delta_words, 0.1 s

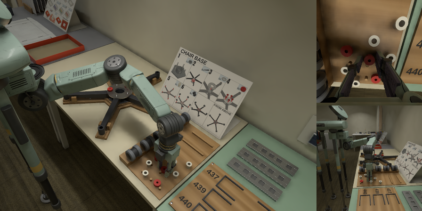R 70 801 538, 0 100 0, 75 0 -67, 36. Base. Camera 828, 4 66 75, 100 -6 0

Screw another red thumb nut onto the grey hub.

R close 11 B500500500
